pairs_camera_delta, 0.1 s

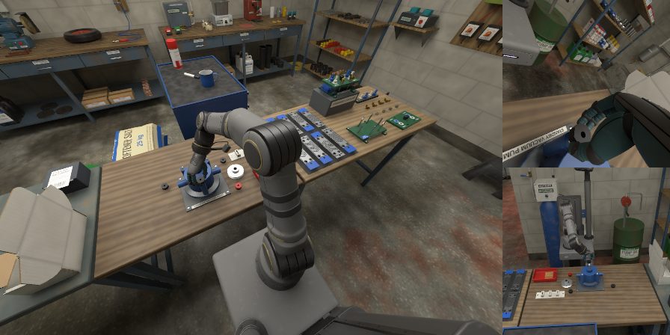R -190 46 632, 0 63 78, -58 64 -51, 23, tips 13 22 104, 20 57 105, 6 58 105. Base. Camera 659, 0 -63 -78

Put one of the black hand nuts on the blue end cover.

position x=+0 y=+4 z=+4 grip=-15 thumb thumb_x=+1 thumb_y=+11 thumb_z=-3 index index_x=-1 index_y=-5 index_z=-1 middle middle_x=+0 middle_y=-6 middle_z=-2 | base forward=+0 left=+0 turn_left=+0.0
